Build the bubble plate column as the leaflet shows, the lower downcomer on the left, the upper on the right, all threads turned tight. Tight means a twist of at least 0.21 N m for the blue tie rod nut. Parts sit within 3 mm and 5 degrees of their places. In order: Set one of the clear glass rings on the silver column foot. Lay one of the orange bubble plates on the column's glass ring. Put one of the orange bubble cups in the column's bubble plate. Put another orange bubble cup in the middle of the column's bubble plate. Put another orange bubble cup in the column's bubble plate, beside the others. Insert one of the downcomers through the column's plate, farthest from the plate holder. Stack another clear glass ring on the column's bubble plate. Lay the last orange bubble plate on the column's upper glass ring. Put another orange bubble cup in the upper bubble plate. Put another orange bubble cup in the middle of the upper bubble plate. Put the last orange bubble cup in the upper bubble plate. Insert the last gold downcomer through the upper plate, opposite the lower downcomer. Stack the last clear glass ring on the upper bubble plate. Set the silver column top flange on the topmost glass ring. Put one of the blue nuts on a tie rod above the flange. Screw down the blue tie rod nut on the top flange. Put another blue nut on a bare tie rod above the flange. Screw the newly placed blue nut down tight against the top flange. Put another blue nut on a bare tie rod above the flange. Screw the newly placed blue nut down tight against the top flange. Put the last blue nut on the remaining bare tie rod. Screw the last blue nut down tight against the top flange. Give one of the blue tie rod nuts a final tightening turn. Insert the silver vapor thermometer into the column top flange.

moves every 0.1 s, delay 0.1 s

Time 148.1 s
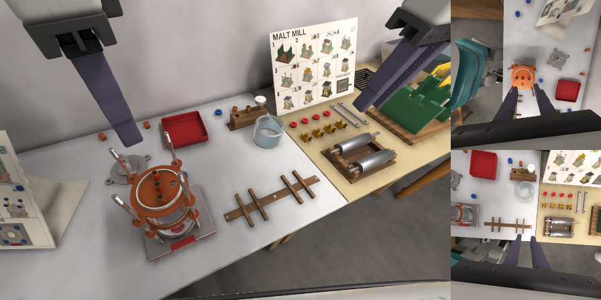C551 R564553324496599513595500532024e623504268 L463546306499600498434501575043e397504285 E496551

L480501539498466502500e501493497
L481505538498463502500e503504504
L482512535498462502500
L484518531498462502500
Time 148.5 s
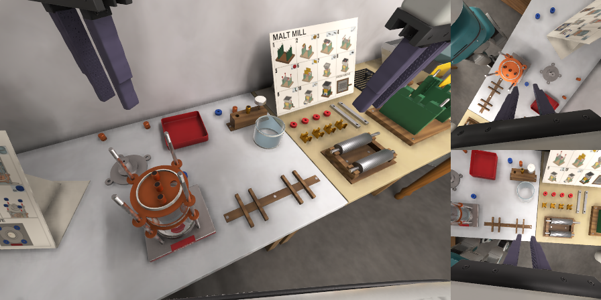C551 R564553324496599513595500532024e623504268 L455548322498600492404501529040e398504285 E496551

L487522527498463501500
L488524525498463500500e499507503
L489523525498463500500
L490522524498463499500
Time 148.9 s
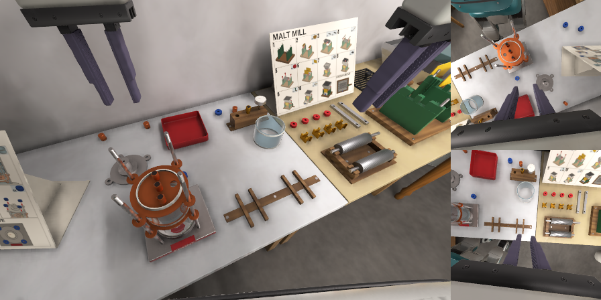C551 R564553324496599513595500532024e623504268 L450558334504599488404500472040e398507287 E496551

L490523523498463499500
L489522523498463499500
L490522524498463498500e497508501
L491522524498462497500e497506500
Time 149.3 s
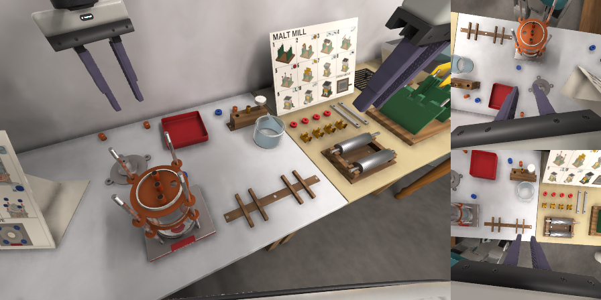C551 R564553324496599513595500532024e623504268 L445568344513599489434500424040e398513289 E496551

L490521524499462497500
L490521525499463498500
L490521526500463497500
L490522526500463497500
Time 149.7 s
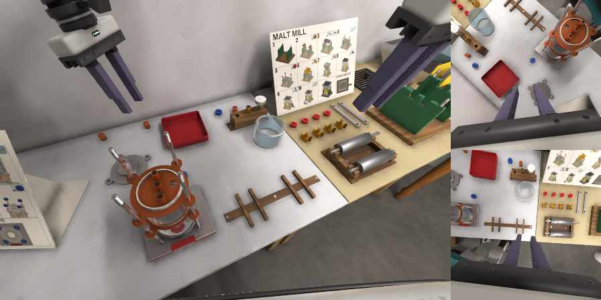C551 R564553324496599513595500532024e623504268 L441577355522598497487500401040e396517289 E496551

L488522526500463497500e496507499
L488523527501463497500
L487523529502462498500
L486524529502462498500
